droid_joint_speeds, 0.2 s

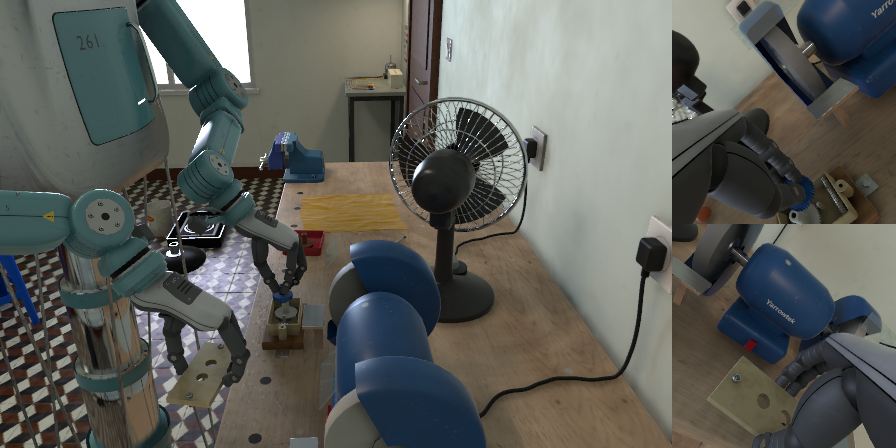R joints 3 55 -44 112 6 -52 64, 355 -297 136, 0 0 -100, 100 -5 0, 49, tips 13 13 124, 21 76 126, 5 77 125. L joints 35 4 -87 79 -6 -78 97, 378 -31 103, 6 -3 -100, -99 -16 -5, 2, tips 16 -37 124, 21 -52 126, 4 -56 125. Torso joints 596. Base. Camera 616 -815 577, -16 90 -41, 99 17 -2

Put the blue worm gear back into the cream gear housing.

[0.00, 0.00, 0.00, 0.00, 0.00, 0.00, 0.00, 0.64, 0.000, 0.000, 0.000, 0.000, 0.000, 0.000, 0.000, 0.000, 0.000, -0.07, -0.10, -0.08, -0.25, -0.20, 0.10, 0.11, 1.00, 0.000, 0.000, 0.000, 0.000, 0.000, 0.000, 0.000, 0.000, 0.000, 0.000, 0.000, 0.000, 0.00]
